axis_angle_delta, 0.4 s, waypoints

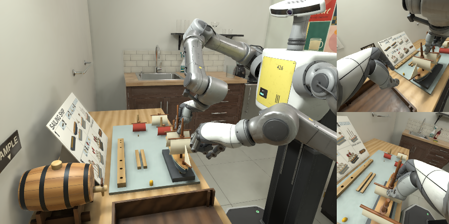R 553 63 184, 37 2 -93, 6 -100 1, 11, tips 15 31 135, 17 67 136, 7 49 67, -11 47 60. L 531 310 218, 14 -45 -88, -88 35 -32, 18, tips 15 -27 135, 17 -75 136, 7 -47 80, -11 -43 71. Base. Camera 721 843 536, -15 -93 -34, -99 15 2

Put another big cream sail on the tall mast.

right position: -0.3 0.0 1.3; gripper: 1.3; thumb: 0.0 -0.2 0.0; index: 0.0 0.2 0.0; middle: 0.0 0.0 0.0; ring: 0.0 0.0 0.0
left position: 0.0 0.0 0.0; gripper: 1.8; thumb: 0.0 0.0 0.0; index: 0.0 0.0 0.0; middle: 0.0 0.0 0.0; ring: 0.0 0.0 0.0
base: 0.0 0.0 0.0
